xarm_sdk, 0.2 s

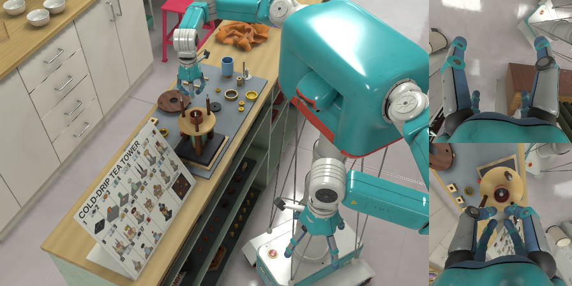R 374 -330 1103, -2 0 -100, 40 92 -1, 21, tips 0 -17 123, 17 0 123, 0 17 123, -18 0 123. L 405 397 1214, 0 0 -100, -1 -100 0, 126, tips 0 73 123, 73 0 123, 0 -73 123, -73 0 123. Base. Camera 817 781 2118, -29 -62 -73, -88 47 -5
right.set_servo_cartesian([373.9, -329.7, 1103.0, -179.7, -0.8, 156.3])
right.set_gripper_position(141)
right.move_thumb(0.0, -17.0, 122.7)
right.move_index(17.3, 0.0, 123.0)
right.move_middle(0.0, 17.3, 123.0)
right.move_ring(-17.6, 0.0, 123.4)
left.set_servo_cartesian([405.1, 396.8, 1214.0, -179.9, 0.2, -0.4])
left.set_gripper_position(850)
left.move_thumb(0.0, 72.7, 123.1)
left.move_index(72.8, 0.0, 123.1)
left.move_middle(0.0, -72.8, 123.1)
left.move_ring(-72.8, 0.0, 123.1)
base.move(0.0, 0.0, 0.0)

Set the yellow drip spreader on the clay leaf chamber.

right.set_servo_cartesian([374.7, -329.9, 1102.6, -179.6, -1.0, 156.3])
right.set_gripper_position(142)
right.move_thumb(0.0, -16.7, 122.8)
right.move_index(17.4, 0.0, 122.9)
right.move_middle(0.0, 17.6, 123.6)
right.move_ring(-16.8, 0.0, 122.6)
left.set_servo_cartesian([406.0, 396.6, 1213.7, -180.0, 0.2, -0.4])
base.move(-8.6, 2.9, -4.3)
